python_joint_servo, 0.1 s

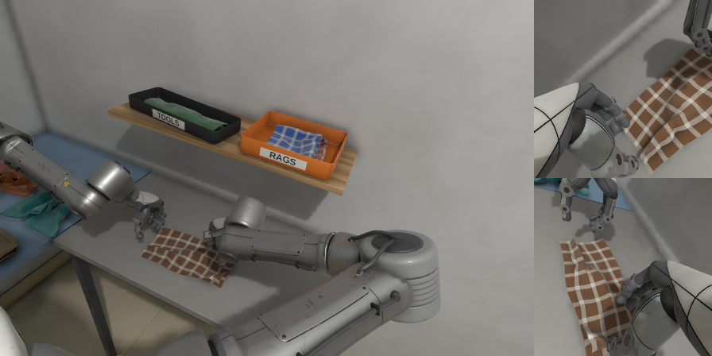R joints 82 58 -100 122 55 -37 54, 564 -82 81, -15 0 -99, 68 72 -10, 50, tips 13 17 134, 25 83 135, 7 83 135, -11 84 132. L joints 72 59 -90 132 43 -73 95, 546 136 82, -16 0 -99, -98 7 16, 42, tips 14 -22 134, 25 -80 135, 7 -80 135, -12 -80 131. Torso joints 698. Base. Camera 62 -352 752, 78 25 -57, 38 -91 13
right.servo_j([1.435, 1.005, -1.748, 2.136, 0.961, -0.647, 0.944])
right.gripper.move(0.050)
right.move_thumb(0.013, 0.017, 0.134)
right.move_index(0.025, 0.083, 0.135)
right.move_middle(0.007, 0.083, 0.135)
right.move_ring(-0.011, 0.084, 0.132)
left.servo_j([1.263, 1.024, -1.575, 2.299, 0.746, -1.266, 1.665])
left.gripper.move(0.042)
left.move_thumb(0.014, -0.022, 0.134)
left.move_index(0.025, -0.080, 0.135)
left.move_middle(0.007, -0.080, 0.135)
left.move_ring(-0.012, -0.080, 0.131)
torso.move(0.698)
base.move(0.000, 0.000, 0.000)

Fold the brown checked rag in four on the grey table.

right.servo_j([1.430, 1.020, -1.738, 2.155, 0.926, -0.641, 0.936])
right.move_index(0.025, 0.084, 0.135)
right.move_middle(0.006, 0.083, 0.135)
left.servo_j([1.265, 1.037, -1.570, 2.324, 0.723, -1.280, 1.677])
left.move_thumb(0.014, -0.021, 0.134)
left.move_middle(0.007, -0.079, 0.135)
